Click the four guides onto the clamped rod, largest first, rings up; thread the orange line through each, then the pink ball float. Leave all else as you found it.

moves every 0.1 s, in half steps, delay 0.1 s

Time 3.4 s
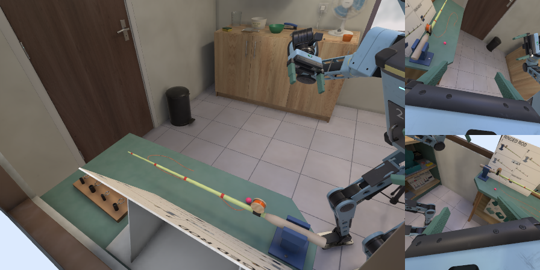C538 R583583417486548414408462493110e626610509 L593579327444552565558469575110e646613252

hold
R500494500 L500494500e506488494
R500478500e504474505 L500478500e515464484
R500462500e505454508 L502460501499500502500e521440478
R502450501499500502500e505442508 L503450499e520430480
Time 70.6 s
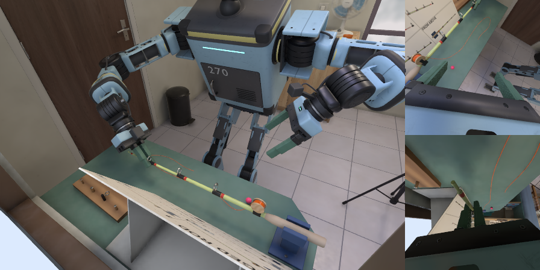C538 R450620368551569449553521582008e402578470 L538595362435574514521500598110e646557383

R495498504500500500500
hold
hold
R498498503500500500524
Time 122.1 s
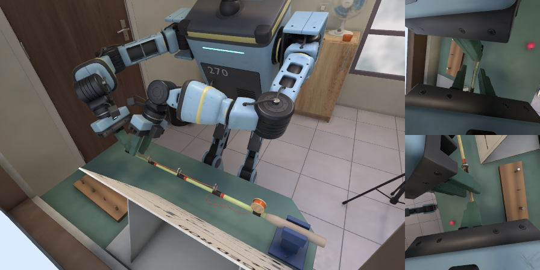C538 R432613380534591477445500416000e401569468 L439615377451583475547550573028e539577366

L502500501
L502502501500500500472
hold
hold
hold
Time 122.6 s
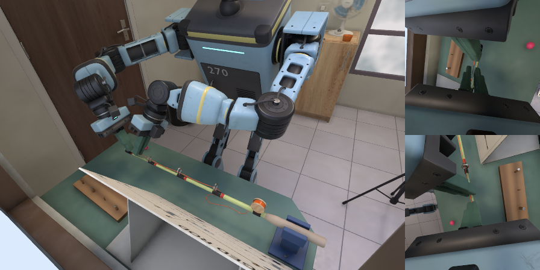C538 R432613380534591477445500416000e401569468 L439615377451583475547550573008e539577365

hold
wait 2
R500500500500500500524
hold
hold
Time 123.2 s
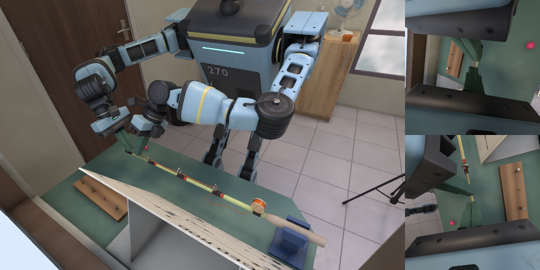C538 R432613380534591477445500416000e401569468 L439615377451583475547550573000e539577365

hold
hold
hold
R490502505498500499500
R473508516496500495500
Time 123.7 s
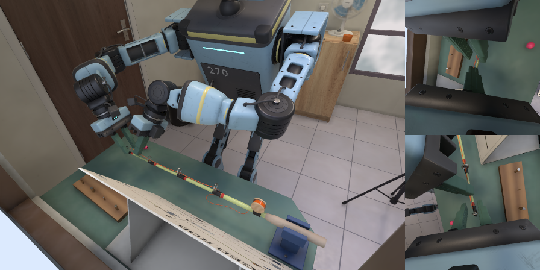C538 R432613380534591477445500416024e401569468 L439615377451583475547550573000e539577365

R462512525495500492500
R461512527495500492500e485504538
R471506519496500495500
R486504507
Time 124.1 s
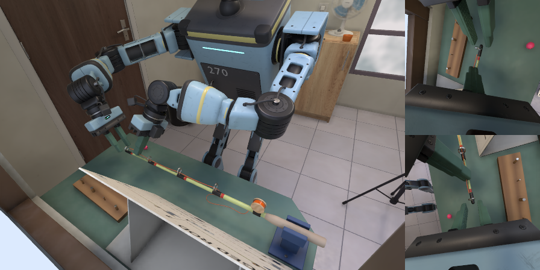C538 R424615385538589474445499417024e398571475 L439615377451583475547550573000e539577365

hold
R500500500
hold
L496502502
L488506504
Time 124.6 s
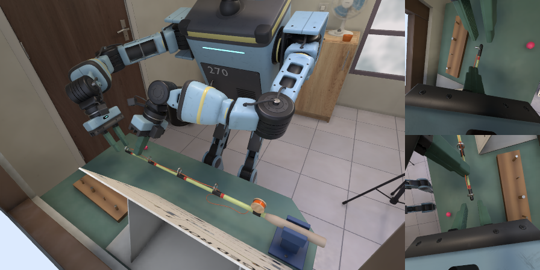C538 R423615386539588474445499416024e398571477 L439615377451583475547550573000e539577365

L481508507
L479506510
L482502510
L483500511
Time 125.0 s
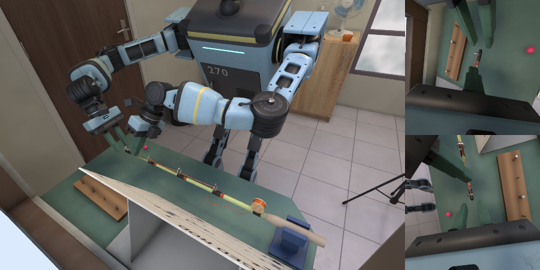C538 R423615386539589474445499416024e398571477 L436617378451583475547550573000e536578368

L482500512
L482500512
L486500510
hold
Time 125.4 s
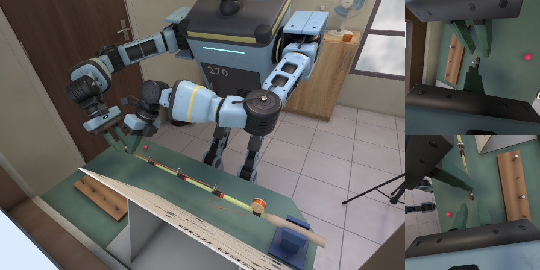C538 R423615386539589474445499416024e398571477 L433617380451583475547550573000e532577370

hold
L500500500
hold
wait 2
R505500496
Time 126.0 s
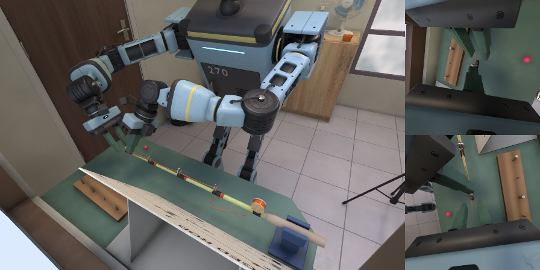C538 R423615386539589474445499416024e398571477 L431617381451583475547550573000e531577371

R509498494498500499476
R506498494
hold
hold
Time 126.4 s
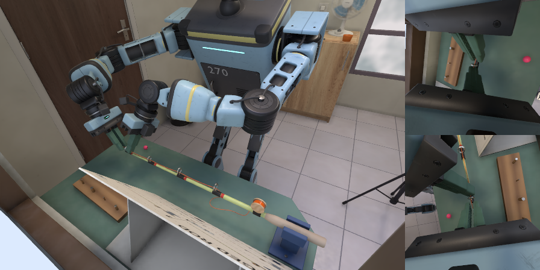C538 R424615385539588473445499416001e398571476 L431617381451583475547550573000e531577371

L500500500500500500526
hold
hold
hold
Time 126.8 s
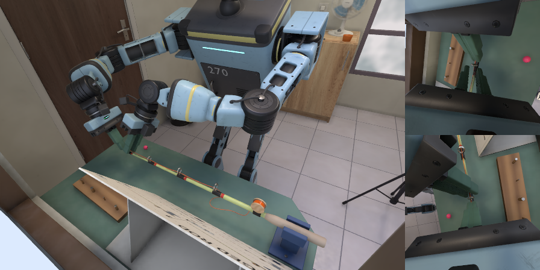C538 R424615385539588473445499416000e398571476 L431617381451583475547550573024e531577371

R499500502502500501500
R485498509503500502500 L491500506
R472496518502500504500 L481498511
R460496524504500505500 L471498519
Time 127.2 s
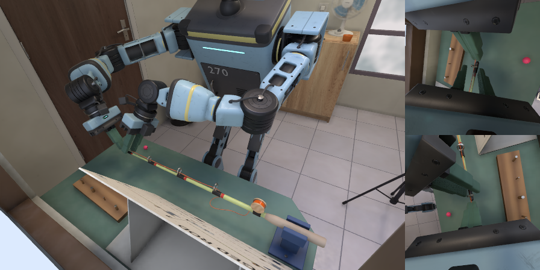C538 R422615386538589475445500416000e398571476 L430617382451583475547550573026e531577371

R459496526504500505500 L466498523
R463494524504500505500 L467500522
R468494520502500504500 L472500518
R481498511502500504500 L483500511
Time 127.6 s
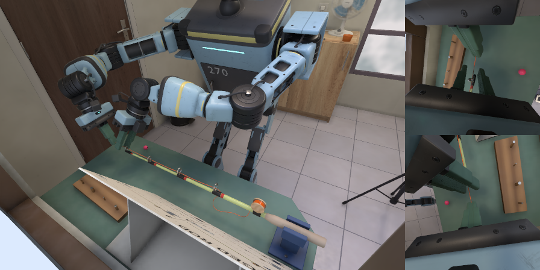C538 R414614391535591477445500416000e396569480 L423617387451584475548550573026e524576376

hold
hold
L500498500
hold
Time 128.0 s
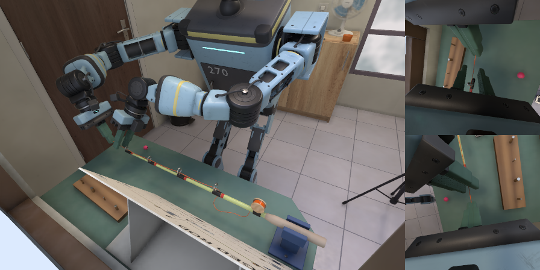C538 R413614392534591478445500416000e396569481 L422617387451583475547550573026e522576378

hold
hold
L500504500
L499506502500500500474
L499506502
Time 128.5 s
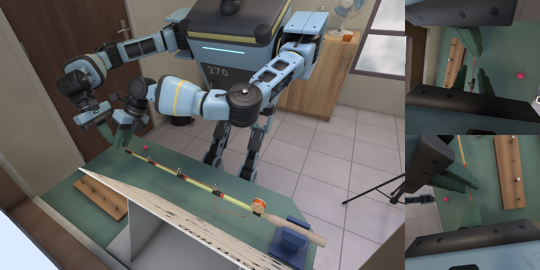C538 R413614392534591478445500416000e396569481 L422616388451583475547550573026e522576378

hold
hold
hold
hold
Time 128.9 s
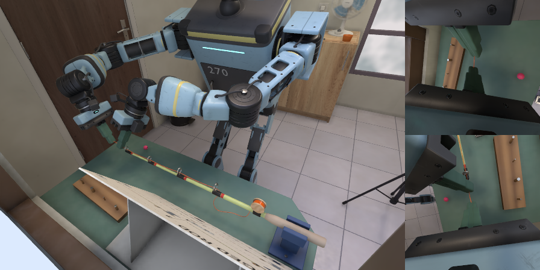C538 R413614392534591478445500416000e396569481 L422617388451583475547550573000e522576378

hold
hold
R500500500500500500520
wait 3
R492498509
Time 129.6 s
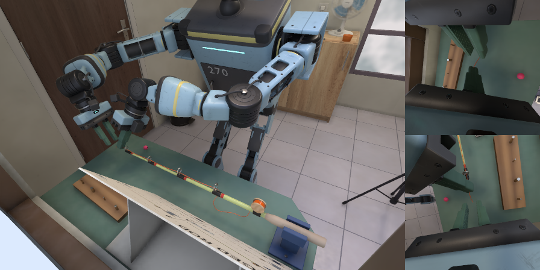C538 R413614392534591478445500416020e396569481 L422617388451583475547550573000e522576378

R475496524498500499500
R478500545496500495500 L508504510504504498500
R499510568493500488500 L523512531513514492500
R522520583491500485500 L537520546519520486500
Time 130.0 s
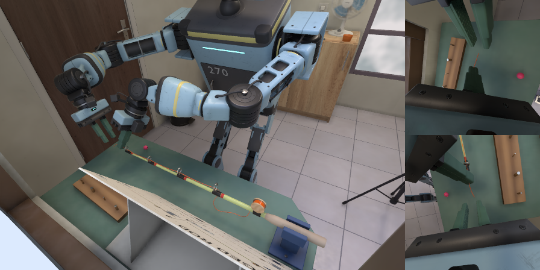C538 R409614397535591476445499416020e394569487 L422618389451584477549549573000e523577378

R538528592490500482500 L542522553521522485500
R543536585489500483500 L543522554523524484500
R537546572492500487500e504504581 L543524554523524484500
R530552553495500492500e506502554 L543524554523524484500
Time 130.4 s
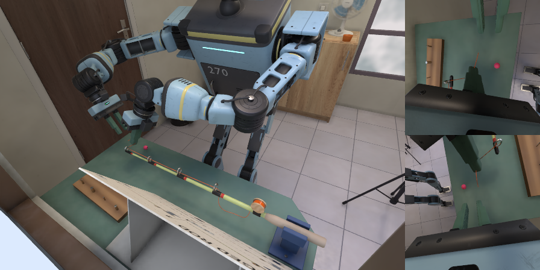C538 R416620416545584470445499417020e393572509 L431622399458591497564532569000e526580375

R521554537 L546522554523524484500
R514544523499498497500 L548524550524518485500
L550528544526510486500
L544528528525498490500
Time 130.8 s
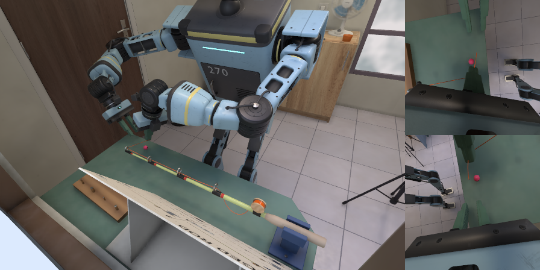C538 R421630424548582468445499416020e394573518 L441626411470593519578513562000e530585375

L531526503518480498500
R501500498 L517522485512468503500
L508518477508466505500
L506516473507466504500
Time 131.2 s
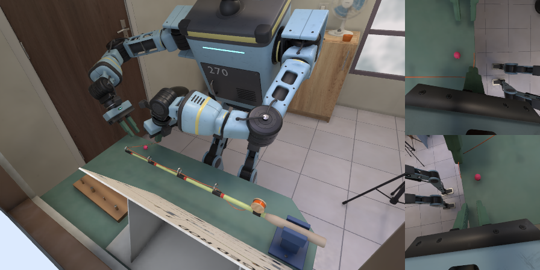C538 R421631424548582468445499416020e394573518 L448632413469591528570502571000e537592373

L504516472506464506500
L504516472504464505500
L503514473504468505500
L503510481502476504500
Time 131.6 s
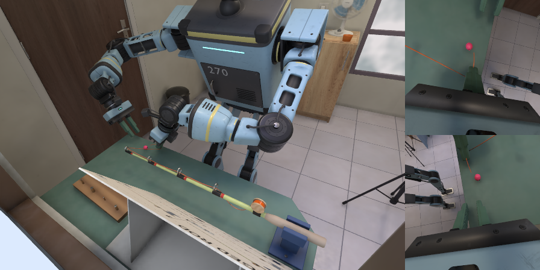C538 R421631424548582468445499416020e394573518 L449635407459588523549500587000e544596371

L502506489501488503500
hold
L500500500
hold
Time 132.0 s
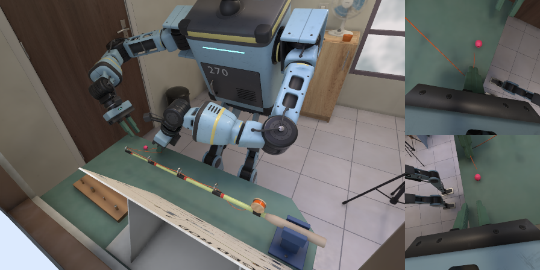C538 R421631424548582468445499416020e394573518 L449637404455587519539500592000e547598371

hold
L496498509
L492498516
L494498513
hold
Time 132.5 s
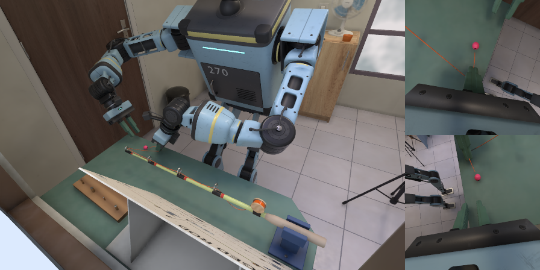C538 R421631424548582468445499416020e394573518 L448637406455587519539500592000e546598371

R500500500
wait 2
L494502501
L489502502
L487502506
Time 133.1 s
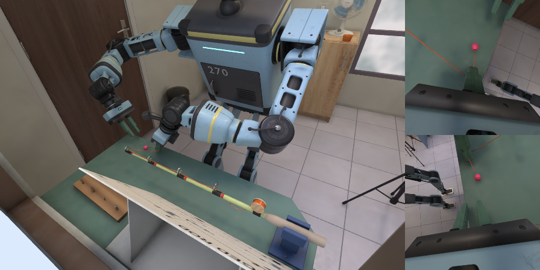C538 R421631424548582468445499416020e394573518 L448637407455587519539500592000e545598372

L487502506
L488502504
L488502504
L492500502
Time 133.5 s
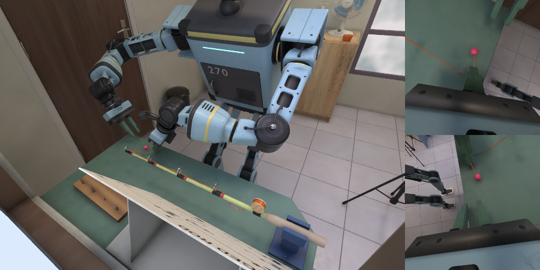C538 R421631424548582468445499416020e394573518 L445637408455587519539500592000e542598373

L497500501
hold
hold
L492502502499500494500
L483504504496500488500
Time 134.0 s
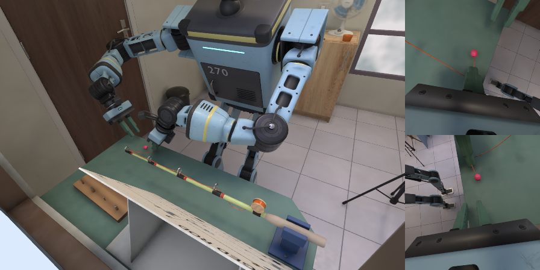C538 R421631424548582468445499416020e394573518 L444637408455587519539500592000e542598374

L480504506495500485500
L480504506495500485500
L481504504494500484500
L482504505494500487500
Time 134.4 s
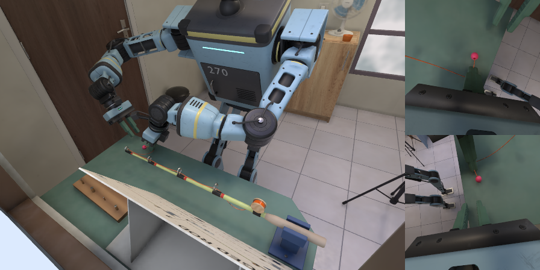C538 R421631424548582468445499416020e394573518 L440638409464592517539499592000e533595377

L491502503495500492500
L497502501
hold
hold
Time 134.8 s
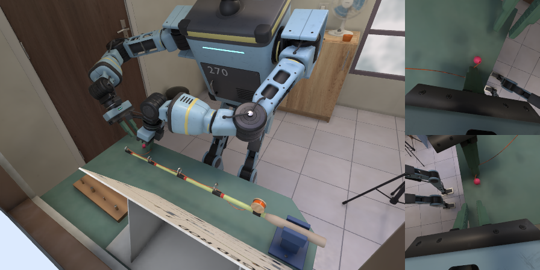C538 R421631424548582468445499416020e394573518 L438639410470595514540499592000e528592380

hold
hold
hold
hold
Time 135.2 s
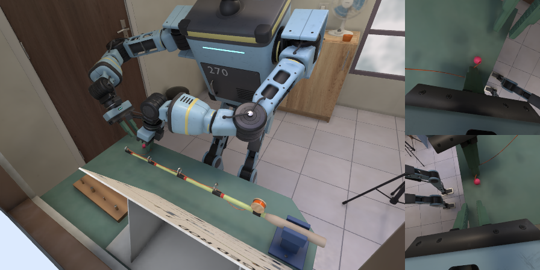C538 R421631424548582468445499416020e394573518 L438639410470594514539499592000e528592380

L503500502498486496500
L508500505495472492500
L509500508497468491500
L509502508497468491500
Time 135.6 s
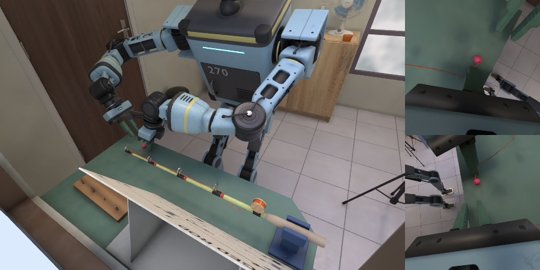C538 R421631424548582468445499416020e394573518 L439639410472595509530500595000e527592381

L506502509498468492500
L505502510499468490500
L505500510499466490500
L503500514499466490500
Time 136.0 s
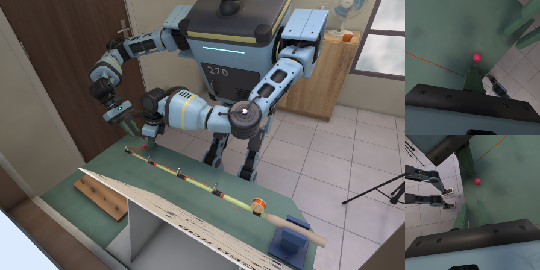C538 R421631424548582468445499416020e394573518 L440639412478597502506500600000e524592384

L502502511502468489500
L501502510501470491500
L501500506500480493500
L500500504
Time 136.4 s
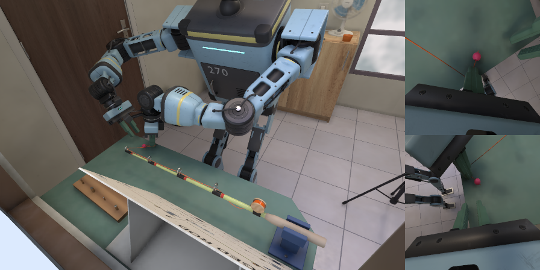C538 R421631424548582468445499416020e394573518 L441639414484599498485499599000e521592388

L500500500500500500500
hold
hold
hold
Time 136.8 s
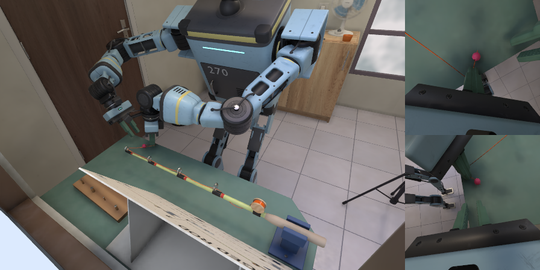C538 R421631424548582468445499416020e394573518 L441639415486599497479500598000e520592389

L494500498
L489500498
L488500497
L488500497
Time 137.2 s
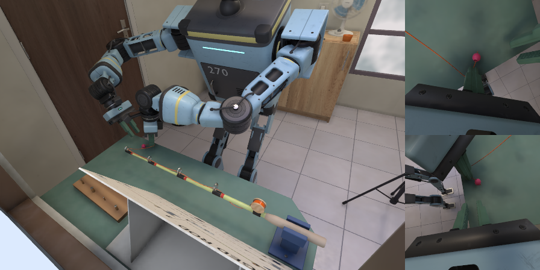C538 R421631424548582468445499416020e394573518 L440639415487599497479500598000e519591389

L486498496
L488498497
L491500499
hold
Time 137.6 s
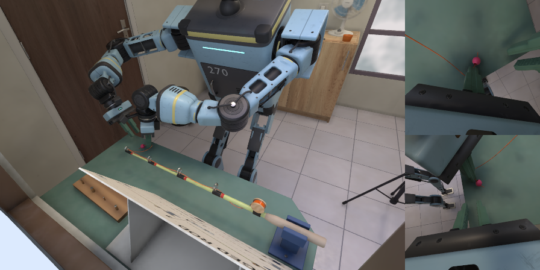C538 R421631424548582468445499416020e394573518 L437639414487599497479500598000e517590391

L500500500
hold
hold
hold
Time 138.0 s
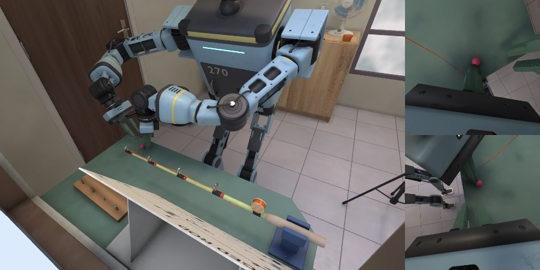C538 R421631424548582468445499416020e394573518 L437639414486599497480500598000e517590391

hold
L497500501
L494500498
L491500499
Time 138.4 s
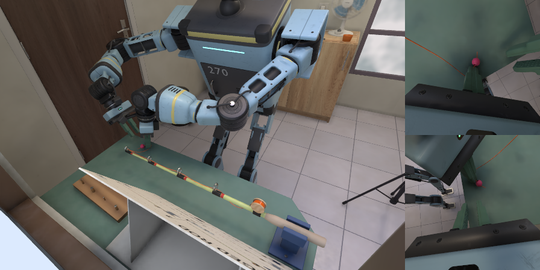C538 R421631424548582468445499416020e394573518 L436639414486599497480500598000e517590391

L491500499
hold
hold
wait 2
L498500499500500500516
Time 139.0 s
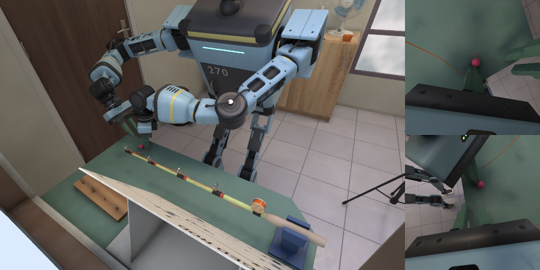C538 R421631424548582468445499416020e394573518 L435639414486599497480500598000e516589392

hold
L500500500
hold
R500502496501494506500 L507490500
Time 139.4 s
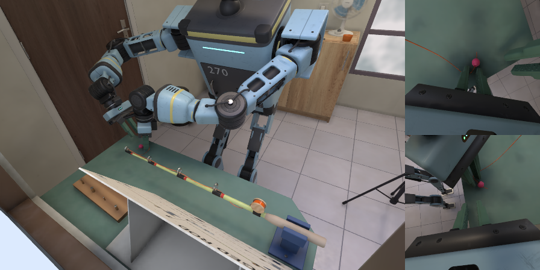C538 R421631424548582468445499416020e394573518 L435639414486599497480500598016e516589392

R501502491501484513500 L519472500501502503500
R504502486502476518500 L536460492500506507500
R505504484503472521500 L556462477500514514500
R504504483503470521500 L571466465501520520500
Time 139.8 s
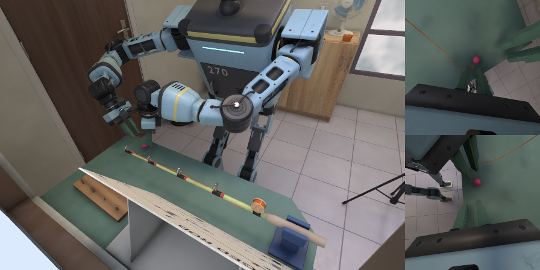C538 R421631422543587475457496410020e394574513 L440633413482598497483499599016e519589387

R503504485503470521500 L577468459501524524500e603524422
R503504485503470521500 L578468457501526524500e611522431
R503504485503470521500 L579470458501526524500
R502502482503470521500 L579468458501526527500
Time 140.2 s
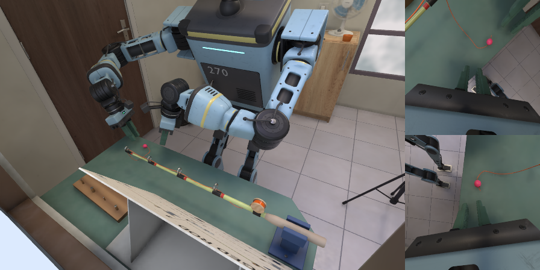C538 R422632419535592485476493403020e393575504 L455627405467594501498498600016e540593371

R502504482503470521500 L579470458503526525500
R502502482503470521500 L573470461502524523500
R501504484501470520500 L561476468500520519500
R501504484501470520500 L540484478499514513500
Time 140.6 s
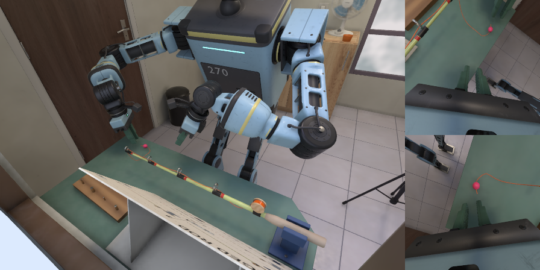C538 R423633415521598494503494400020e394574494 L473619395449585511519499598016e567594362

R502502482502472523500 L517492492
R500504481503472521500 L503498499
R499508483501472520500
R501512487502478516500
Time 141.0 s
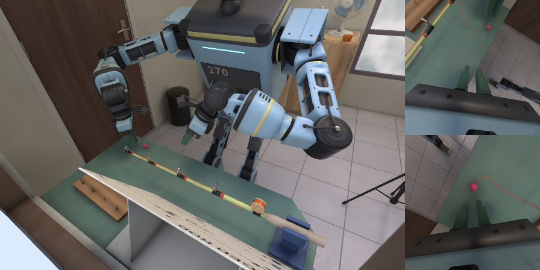C538 R423633412508600498522497403020e395574486 L477618393446583512523500597016e576594361

R503518492502488508500e505498482
R499522497500494504500
R498524499499498502500
R500518500
